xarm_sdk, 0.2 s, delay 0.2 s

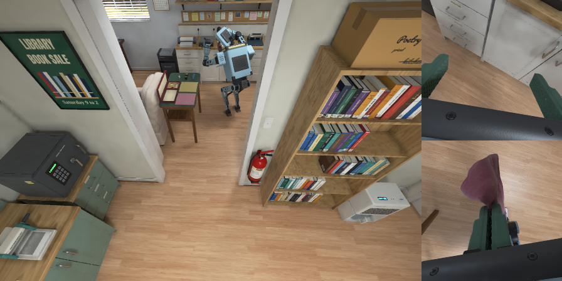R 565 -14 230, 7 -11 -99, 0 -99 11, 3. L 660 204 187, 76 -11 -64, -14 -99 0, 108. Base. Camera -2177 1431 1430, 59 -26 -77, -43 -90 -2
right.set_servo_cartesian([565.2, -14.1, 229.9, 173.8, -4.0, 0.2])
right.set_gripper_position(23)
left.set_servo_cartesian([660.0, 204.2, 187.1, -179.6, -50.0, -8.4])
left.set_gripper_position(836)
base.move(0.0, 0.0, 0.0)

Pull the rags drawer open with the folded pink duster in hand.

right.set_servo_cartesian([563.5, -13.9, 230.8, 173.8, -4.1, 0.3])
right.set_gripper_position(0)
left.set_servo_cartesian([658.1, 204.6, 188.3, -179.6, -50.1, -8.4])
base.move(24.8, -6.4, 1.8)
